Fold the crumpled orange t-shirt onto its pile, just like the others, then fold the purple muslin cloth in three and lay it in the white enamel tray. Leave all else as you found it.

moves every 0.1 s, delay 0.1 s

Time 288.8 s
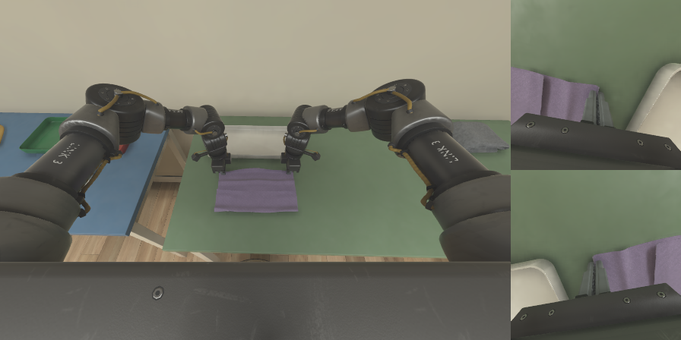C558 R535672358500600500501500400003e574564330 L463672357500600500499500600002e423566328 E500557

R500497498501499500497 L499496499501500500500
R500491497502499500500 L499490498502500500500
R500484496503500500500 L500484496503500500500e492485502
R500480493504501500507 L500481494504500500500
R501480490505500500500 L499480491505500500500
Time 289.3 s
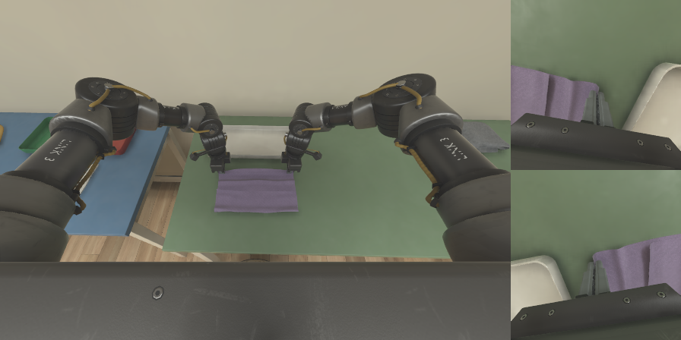C558 R535667357500600503501503400002e576561330 L463667356500600503499497600002e421563328 E500557

R501482489505500500500 L499483489505500500500
R500485486505500500500e512487499 L500485487505500500500
R500486484506500500500e511488499 L500486484506500500500
R501488481506500500500e510489499 L500487481506500500500
R500489479506500500500 L500489479506500500500
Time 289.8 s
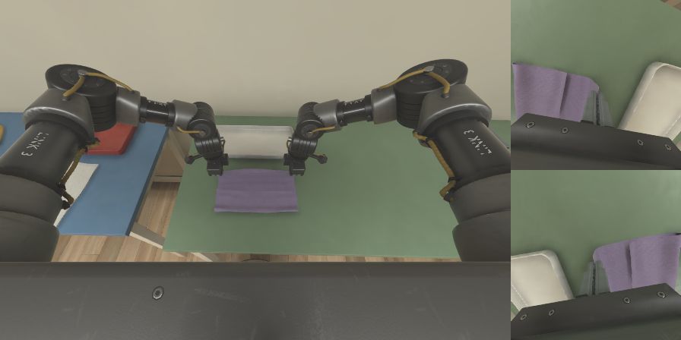C558 R535659350500599514501514401002e583554329 L463659349500599514499486599002e414556328 E500557

R500492479506500500500 L500493479506500500500
R500496480506500500500 L500496479506500500500
R500500480505500500500 L500500480505500501500
R500503479505500500500 L500503480505500501500
R501505479505500500500 L500505479505500500500
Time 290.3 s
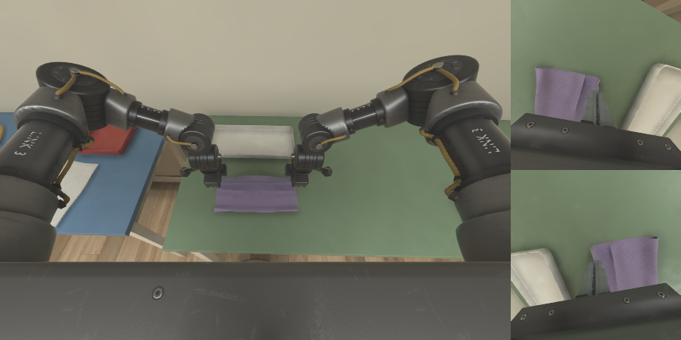C558 R535656339499597524501524403002e586552329 L463656339500597524499476597002e411555328 E500557

R501507479506500500500 L500507478506500500500e509508501
R500508480506500500500 L500508480506500500500
R500508481506500499500 L500509481505500500500
R500510482505500499500 L500510482505500501500
R500512483505500500500 L500511483505500501500
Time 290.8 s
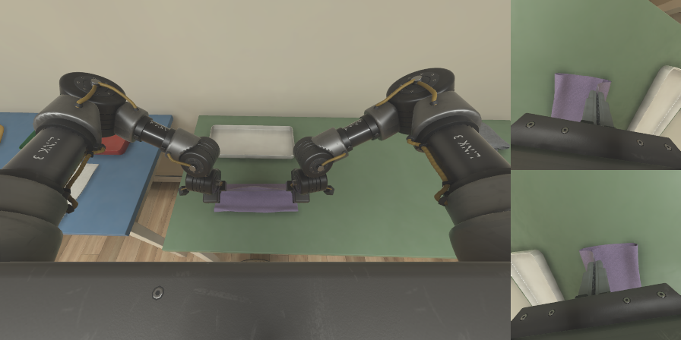C558 R535660329499594534501534406002e582558329 L463660328500594533499467594002e415560328 E500557

R500514484504500500500e495527496 L500514484504500500500
R501515486504500500500 L500515486504500500500
R500514489503500500500 L500514489
R500511493503500500500 L500510493502500500500
L500506497
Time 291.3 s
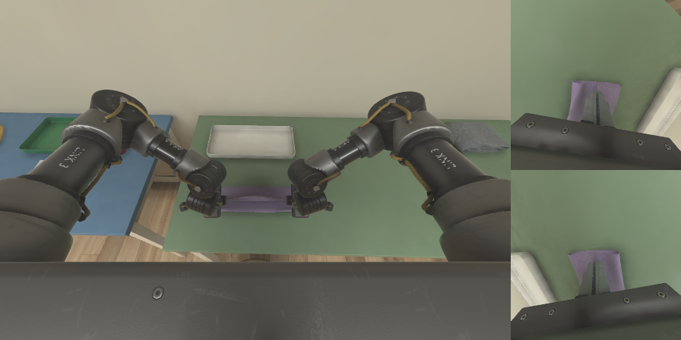C558 R536667322499592540501540408002e578570328 L463667321500592540499460592002e422569327 E500557

R500502499 L499502499501500500500
hold
hold
hold
hold
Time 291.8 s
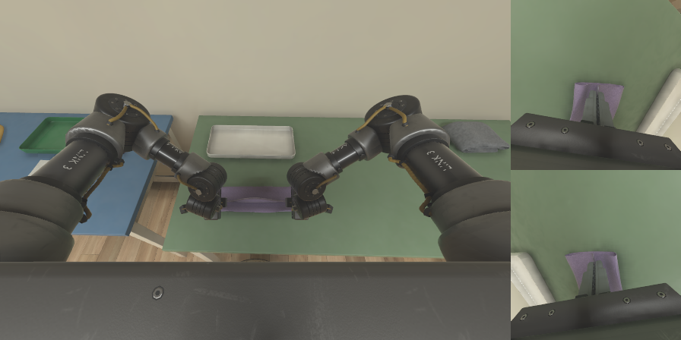C558 R536668321499591541501541409002e577572327 L463668321500591541499459591002e422571327 E500557

R500500500497500500530 L500500500498500500530
R500500500494500500500 L500501500495500500500
R500500500492500500500 L500501500492500500500
R500501499490500500500 L500500500490500500500
R500500499489500500500 L500500500489500500500
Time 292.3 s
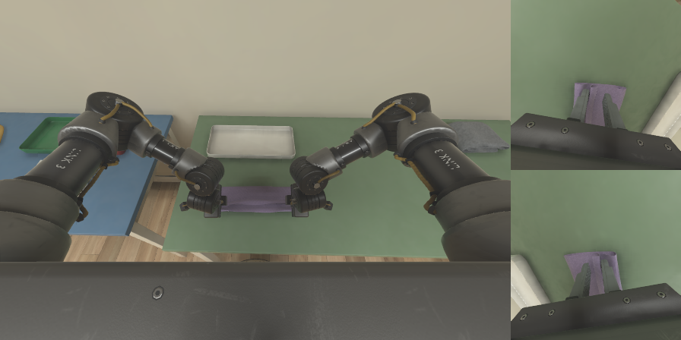C558 R536668321499594533501533406028e581570327 L463668320500594533499467594032e419570327 E500557

R500500500489500500500 L501500499489500500500
R500500500491500500500 L500500500491500500500
R500500500494500500500 L501499500493500499500
R500500499497500500500
R500500499498500500500 L499500499
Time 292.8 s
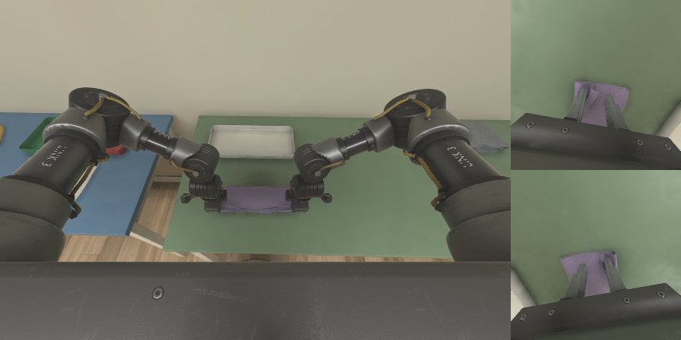C558 R536668321500598518501518402032e585567327 L463668320500598518499482598032e414567326 E500557

R500500497498500500500 L499500496498500500500
R500500494496500500500 L500500494496500500500e503496501
R500499491494500500500 L501500491494500500500e501497501
R500499490493500500500 L501500489493500500500e500497501
R499499488492500500500 L500499488492500500500e499498500
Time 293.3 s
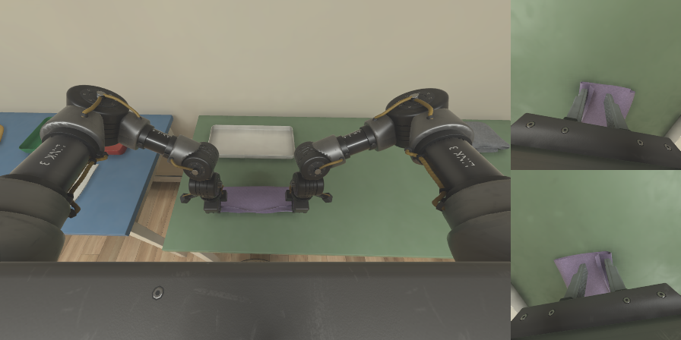C558 R536668319500599511501511401032e586567327 L463668318500599511499489599032e414566326 E500557

R499500488492500500500 L500499489492500500500e499501499
R500500490494500500500 L500499491494500500500e498501499
R500500493496500500500 L500500493495500500500
hold
R500500499499500500500
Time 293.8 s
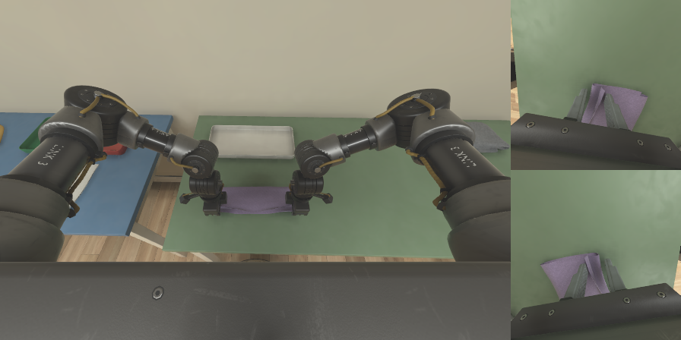C558 R536668314500600501501501400032e586567327 L463668313500600500499500600032e413566326 E500557

hold
hold
R500500498 L501500498
R500500495 L501500495
R499500493 L501500493
R499501492 L501501491
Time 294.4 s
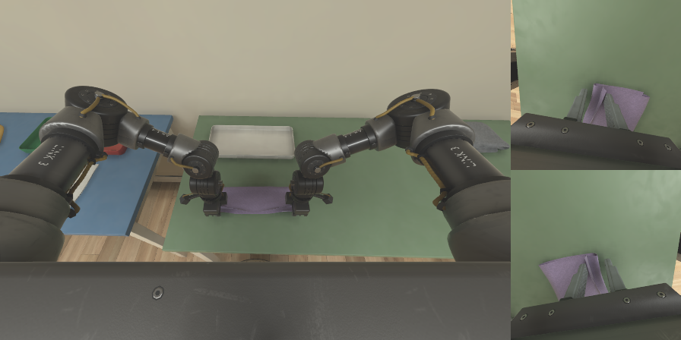C558 R536668313500600500501500400032e586567327 L464668312500600500499500600032e413566326 E500557

R499502491 L501502491
R500502491 L501502492
R500502494 L500502494
R500502496 L500502495
hold
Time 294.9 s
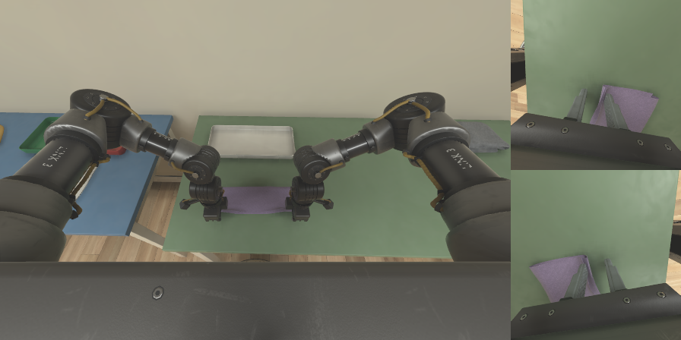C558 R535669309500600500501500400032e585569327 L464669308500600500499500600032e414568326 E500557

hold
R500496501 L500496501
R500492502 L500492502
R500491504e499489503 L500491504
R500493506 L500493505
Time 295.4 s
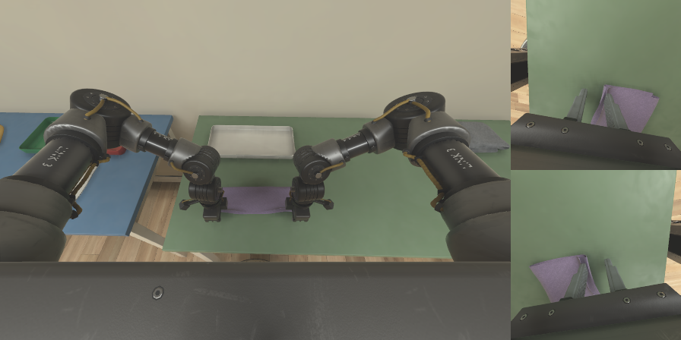C558 R535668309500600500501500400032e585568327 L464667308500600500499500600032e414567326 E500557

R500496509 L500496509
R500499512 L500499513
R500502512 L500502512
R500503509 L500503509
R500502505 L500502505
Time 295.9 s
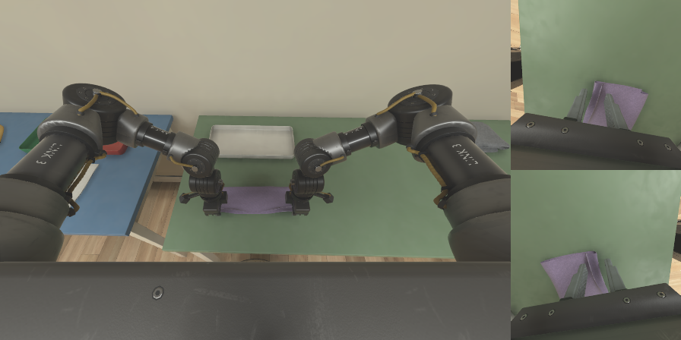C558 R535666314500600500501500400032e586565327 L464666313500600500499500600032e413565326 E500557

hold
hold
hold
R500503500 L500503500
R500506500 L500506500
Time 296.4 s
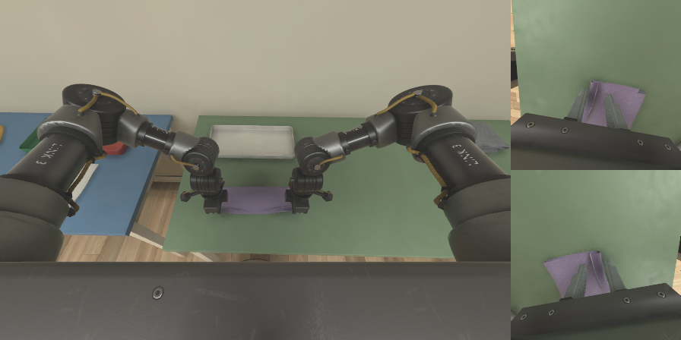C558 R535667315500600500501500400032e586565327 L464666314500600500499500600032e413565326 E500557

R500510500 L499510499
R500511501 L500512499
R500510500 L500511499
R500507500 L500507500
R500504500 L500503500
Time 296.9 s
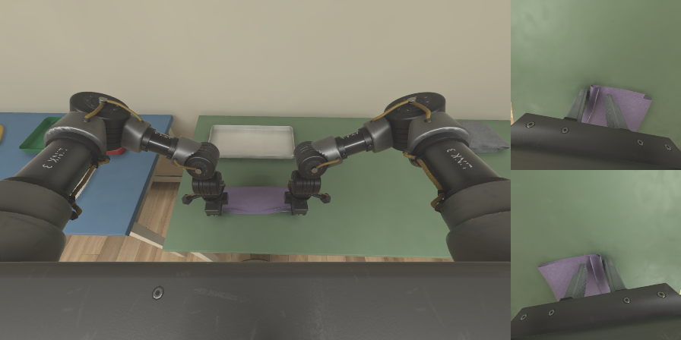C558 R535671315500600500501500400032e586569327 L464671314500600500499500600032e413569326 E500557

hold
hold
hold
R500502500499500500497 L500502500500500500497
hold
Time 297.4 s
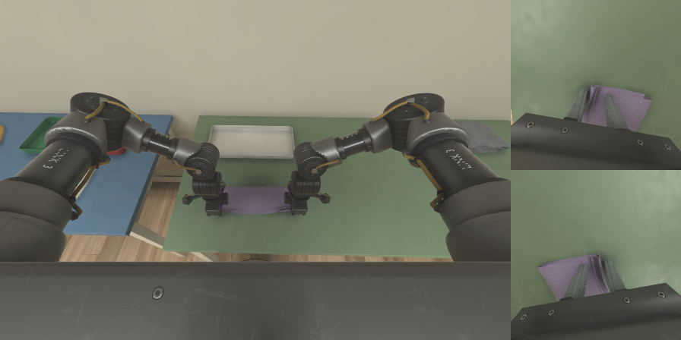C558 R535671315500600501501501400032e586569327 L464671314500600500499500600032e413569326 E500557

hold
R500502500499500500497 L500502499499500500497
hold
R500502499500500500497 L500502499499500500497
hold
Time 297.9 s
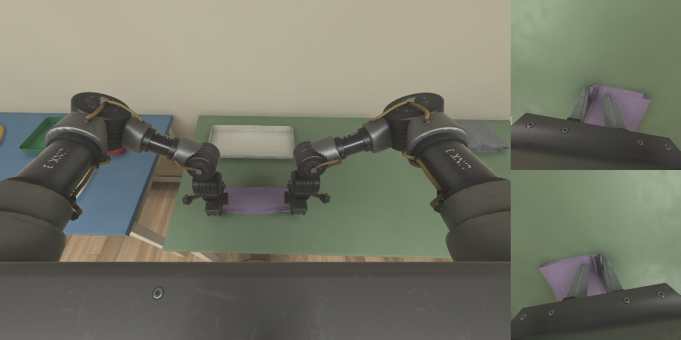C558 R535671316500600500501500400024e585569327 L464671314500600501499499600023e414569326 E500557

R501502499499499500497 L500502499499500500497
hold
R500502499499500500497 L500502499499500500497
hold
R500502499500500500497 L500502500499500500497
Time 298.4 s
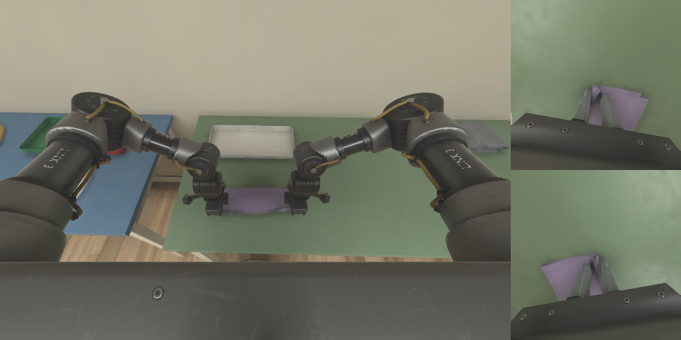C558 R535671316500600500501500400018e585569327 L464671314500600500499500600018e414569326 E500557

hold
R501502500499500501497 L500502500500500499497
hold
R501502500500500500497 L499502500500500500497
hold
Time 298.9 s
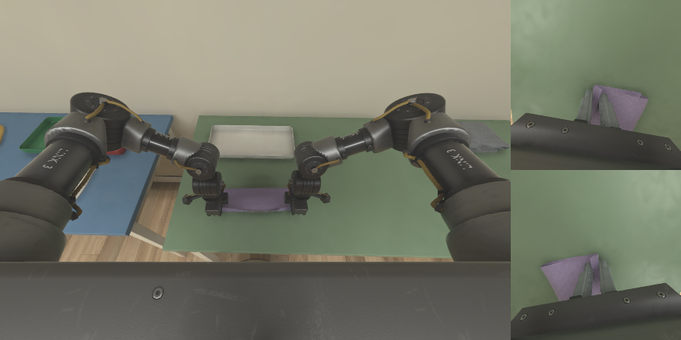C558 R535671316499600500501500400011e586569327 L464671314500600500499500600011e413569326 E500557

R500502501500500500497 L500502500499500500497
hold
R500502501499500500497 L500502501500500500497
hold
hold
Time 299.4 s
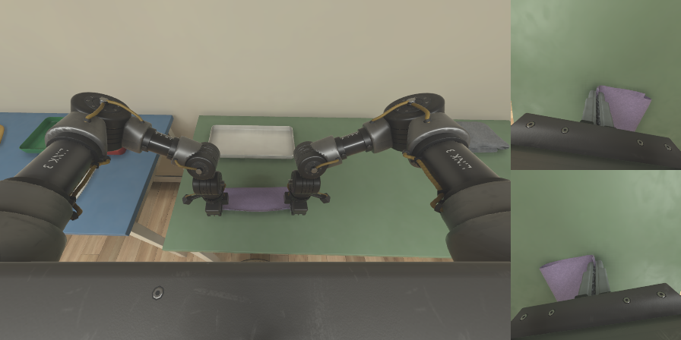C558 R535671316500600500502500400003e586569327 L464671314500600500499500600002e414569326 E500557

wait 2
R501502501
L499502502
R501502502
hold
R500502502 L500502502
hold
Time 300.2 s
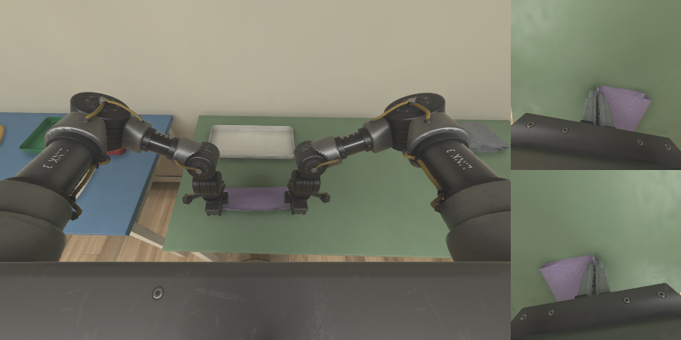C558 R535671316500600500502500400003e586569327 L464671314500600500499500600002e413569326 E500557

R500502502
hold
L500502502
R501502502
hold
hold
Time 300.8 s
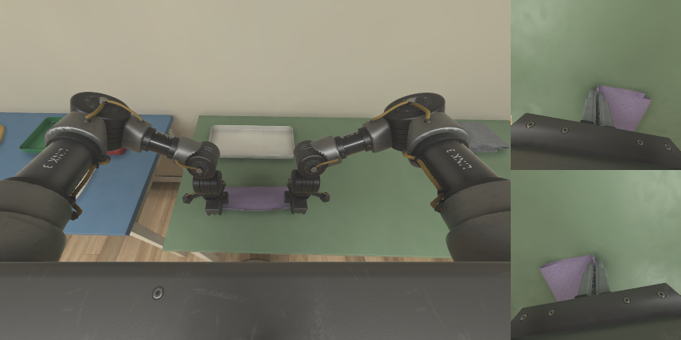C558 R535671316500600500502500400003e586569327 L464671315500600500499500600002e414569326 E500557

hold
R500496502501500500500 L499496502501500500500e501493502
R501489503502500500500 L499489503
R501482504503501500500 L500481504502500500500
R501477504503501500500 L499477505503500500500
R500474506503500500500e500478504 L500474507504500500500
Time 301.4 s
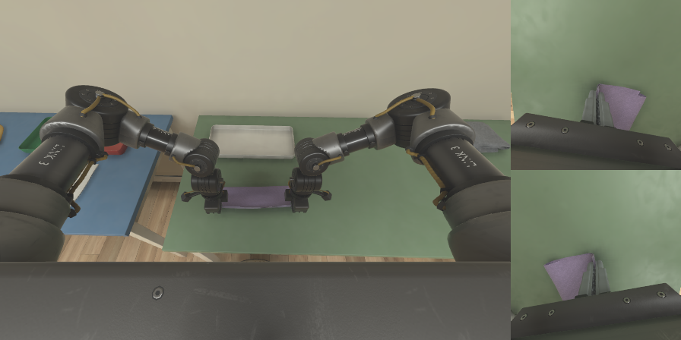C558 R535667317500600502501502400003e586566327 L464667315500600501499499600002e414565326 E500557

R499475509503500500500e499477504 L499475509503500500500
R500475512503500500500e499476503 L500476513503500500500
R500477514504500500500e501480502 L500477516504500500500
R500478516504500500500e500481501 L500478517504500500500
R500480516503500500500 L500479516503500500500
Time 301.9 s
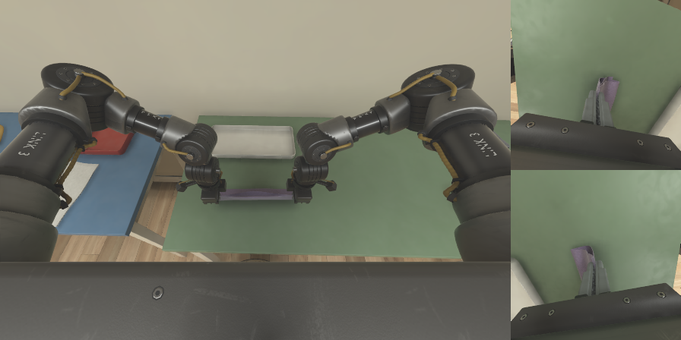C558 R535654322500600508501508400003e587555329 L464654321500600508499492600002e413554328 E500557

R500480518503500500500 L500480518503500500500
R499481519504500500500 L499481520504500500500
R499483521504500500500 L499483521504500500500
R499484522503500500500 L499485521504500500500
R499487518503500500500 L499488518
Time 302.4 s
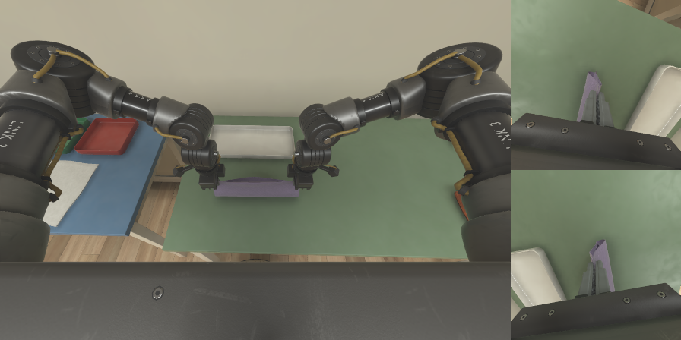C558 R535645332499599515501515401003e588546329 L463644331500599514499486599002e411546328 E500557

R499491513 L499491513502500500500
R500496506 L500496507
R500499502 L500499502
hold
hold
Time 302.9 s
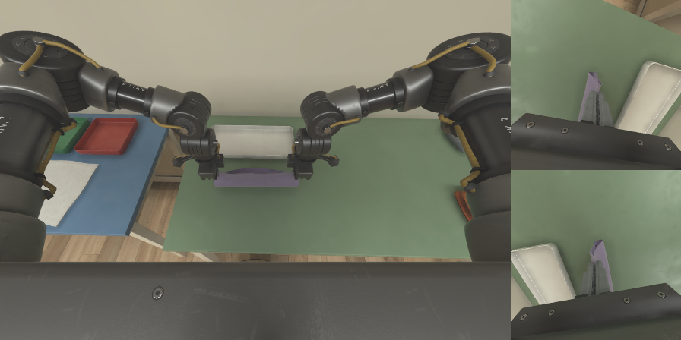C558 R535640337499599517501517401003e588543329 L463641337500599517499483599002e410543327 E500557

hold
hold
L500500500
hold
hold
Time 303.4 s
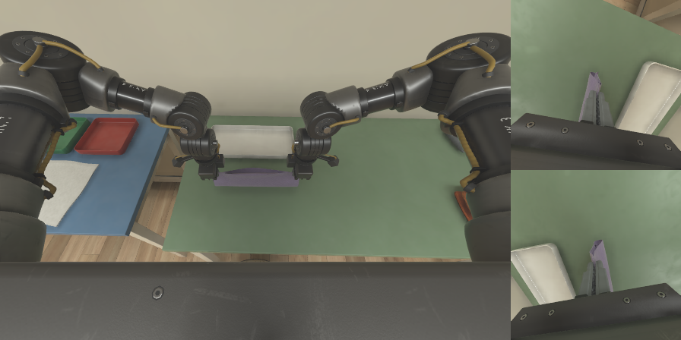C558 R535641337499599517501517401003e588543329 L463641337500598517499483598002e410543327 E500557

R500500500
hold
R500499502 L500499502
R499496510502500500500 L499496510502500500500
R499493520503500500500 L498493520503500500500e501492500
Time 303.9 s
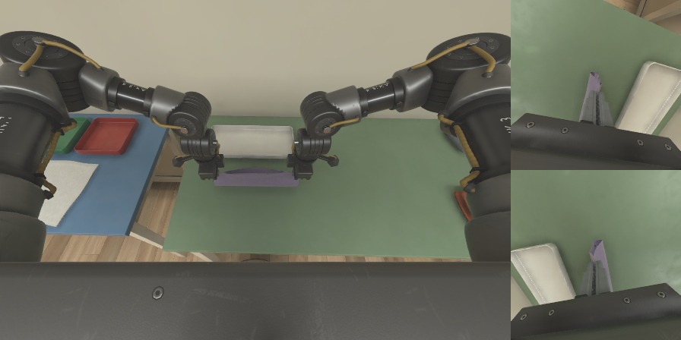C558 R535641338499599517501517401003e588543329 L463641337500599517499483599002e410543327 E500557

R498490530505500500500 L498490531504500500500
R497488538506500500500 L497488540505500500500
R497489542506500500500 L497489543506500500500
R497490542506500500500e493493501 L496491543506500500500
R497492542506500500500e490495502 L496492543507500500500
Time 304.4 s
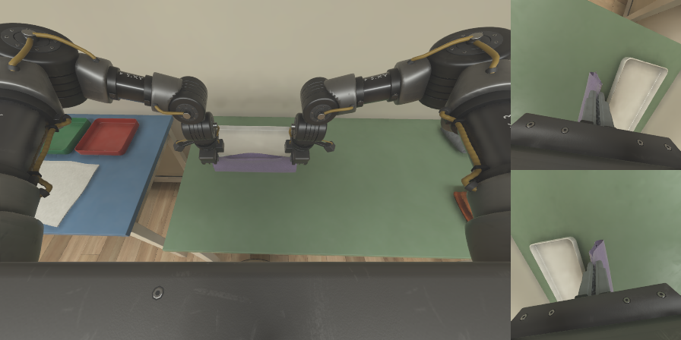C558 R533637353499597525501525403003e587541329 L462637353500597524499476597002e409540327 E500557

R496494541506500500500e490498502 L496493543507500500500
R497496542507500500500e491501502 L497495543507500500500
R497499542507500500500 L497499543506500500500
R497500543506500500500 L497500543506500500500
R497502542506500500500 L497502543506500500500e512505503
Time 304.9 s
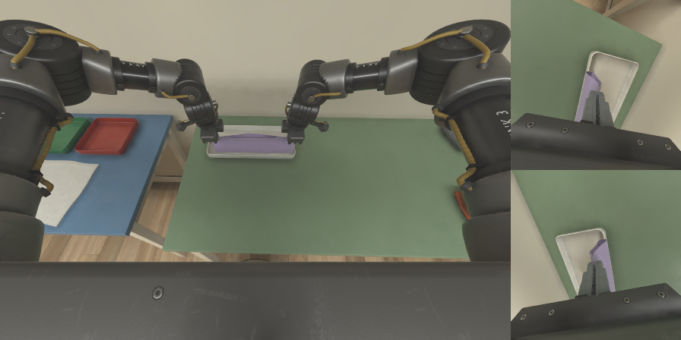C558 R531633375499594535501535406003e582540330 L460633375500594535499465594002e411540328 E500557

R496503542506500500500 L496503543506500500500
R497504542506500500500 L497504544507500500500
R497504543507500500500 L497505543507500500500
R498507541506500500500e477513503 L498507541506500500500
R499512539504500500500 L498512539
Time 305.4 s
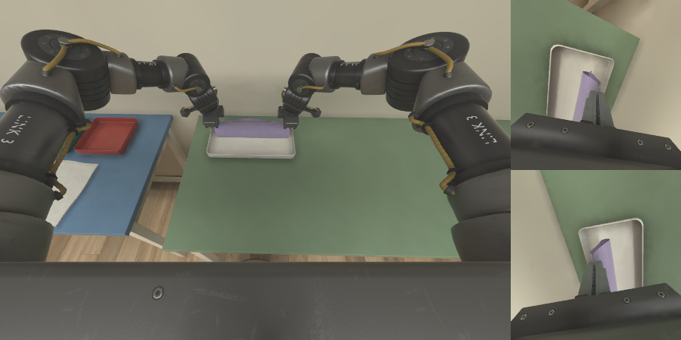C558 R530634397499590544501544410003e573545331 L458634398500590544499456590002e418544329 E500557

R499516536 L500516536
R500517527 L501516528
R500513518 L501512518
R501507509 L500507508
R500501502
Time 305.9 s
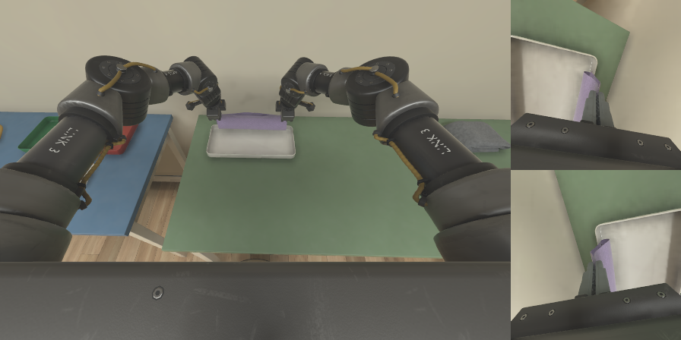C558 R529641413499589546501547411003e558555331 L458641414500589546499454589002e433555330 E500557

L500500499
hold
hold
hold
R501500500 L501500500
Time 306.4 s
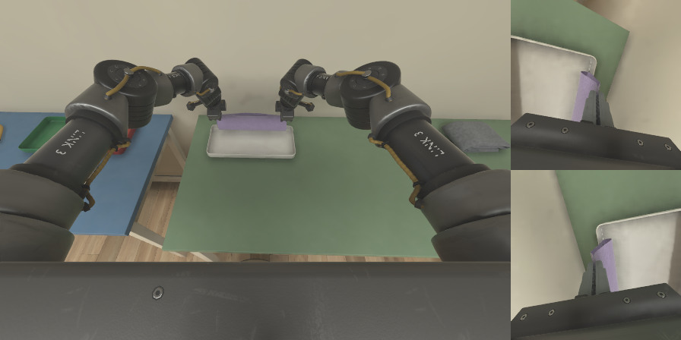C558 R529641414499588547501547412003e557556331 L457641415500588547499453588002e434556330 E500557

hold
L501500499
hold
hold
hold
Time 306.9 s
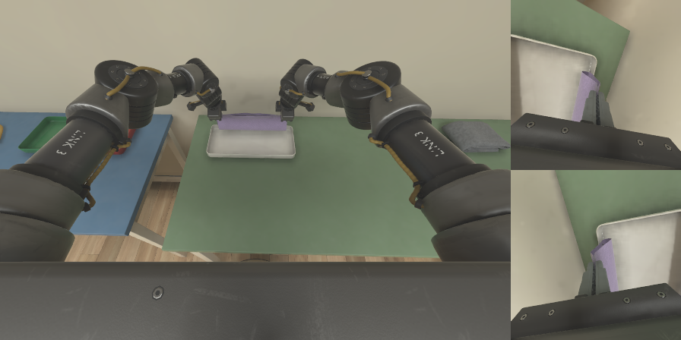C558 R529641414499588547501547412003e557556331 L458641415500588547499453588002e434556330 E500557

hold
R499504499 L499504500
R498510499499500500500 L498509499
R497515499 L498515499499500501500
R498517499498500500500 L497517499498500501500
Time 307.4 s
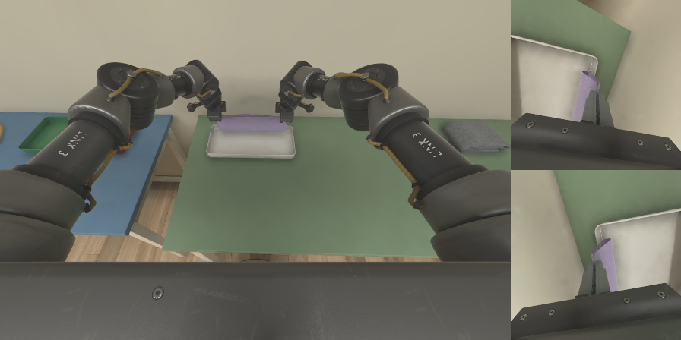C558 R529643414499589546501546411003e555558331 L457643415500588547499453588002e434557330 E500557

R499517495 L499517494498500500500
R500514490498500500500 L499514490498500500500
R500512485498500500500 L500512485498500500500
R500511481498500500500 L500512481498500500500e487497500
R500512479498500500500 L500512480498500500500
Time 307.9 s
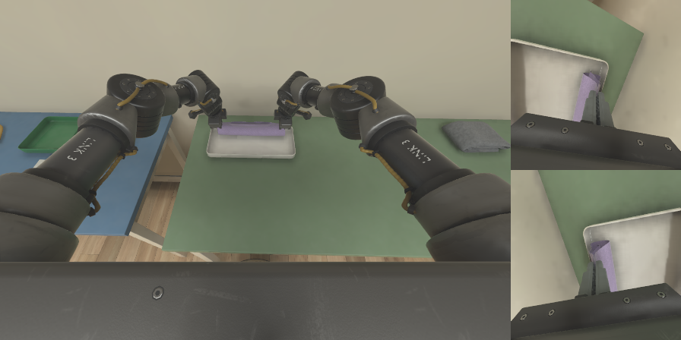C558 R528651410499590543501543410003e554563330 L457651411499590543499457590002e434562329 E500557

R501512480498500500500 L500512481498500500500
R500514482497500500500 L500513482497500500500
R500513485497500500500 L500514484497500500500
R500515485497500500500 L499515486497500500500
R500516485497500500500 L500516486497500500500
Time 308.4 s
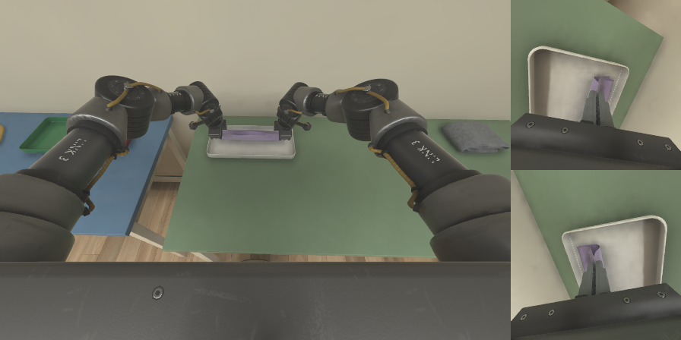C558 R528659401499592540501540408003e561564330 L457659402499592540499460592002e429563329 E500557

R501516486497500500500 L501515487497500500500
R500516488497500500500 L500516486497500500500
R500513491498500500500 L500513490497500500500
R499510493498500500500 L500509493
R500504496 L500505497
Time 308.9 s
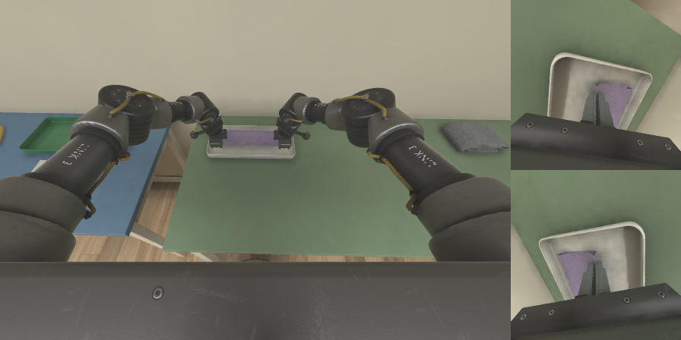C558 R529667394500594535501535406003e562569329 L457667395500594535499465594002e428567328 E500557

hold
hold
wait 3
L500499500
hold
hold
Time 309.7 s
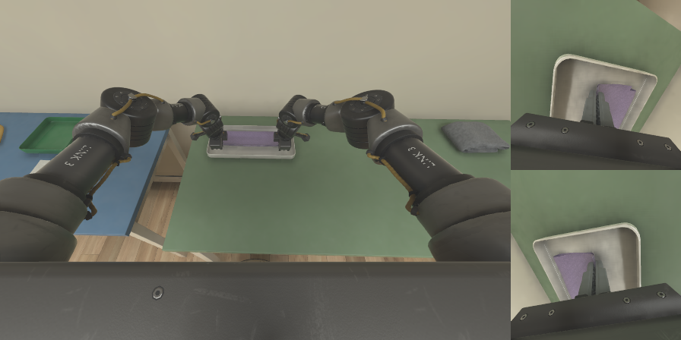C558 R529668393500594534501534406003e562569329 L457668394500594534499466594002e428568328 E500557

hold
R500500500
Re504507498
Re506514497
Re508517495
Re507517495 L500499500
Re507517494
